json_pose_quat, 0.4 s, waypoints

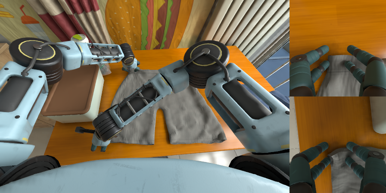R 219 200 23, 2 43 -90, 100 -3 1, 34, tips 19 -26 131, 19 25 131, -19 24 130, -19 -24 130. L 664 87 25, 50 -1 -86, -1 -100 1, 35, tips 19 26 131, 19 -25 131, -19 -26 131, -19 23 130. Base. Head 0 58. Camera 120 1 534, 53 0 -85, 0 -100 0
{"right": {"position": [0.219, 0.200, 0.023], "rotation": [0.150, -0.700, -0.680, -0.158], "gripper": 0.034, "thumb": [0.019, -0.026, 0.131], "index": [0.019, 0.025, 0.131], "middle": [-0.019, 0.024, 0.130], "ring": [-0.019, -0.024, 0.130]}, "left": {"position": [0.664, 0.087, 0.025], "rotation": [0.004, 0.966, -0.003, 0.260], "gripper": 0.035, "thumb": [0.019, 0.026, 0.131], "index": [0.019, -0.025, 0.131], "middle": [-0.019, -0.026, 0.131], "ring": [-0.019, 0.023, 0.130]}, "base": [0.000, 0.000, 0.000], "head": [0.000, 1.011]}

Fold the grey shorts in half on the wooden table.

{"right": {"position": [0.221, 0.201, 0.020], "rotation": [0.151, -0.700, -0.680, -0.158], "gripper": 0.008, "thumb": [0.019, -0.013, 0.128], "index": [0.019, 0.006, 0.125], "middle": [-0.019, 0.006, 0.125], "ring": [-0.019, -0.006, 0.125]}, "left": {"position": [0.664, 0.087, 0.021], "rotation": [0.002, 0.966, -0.004, 0.259], "gripper": 0.010, "thumb": [0.019, 0.013, 0.128], "index": [0.019, -0.007, 0.125], "middle": [-0.019, -0.008, 0.125], "ring": [-0.019, 0.006, 0.125]}, "base": [0.000, 0.000, -0.001]}
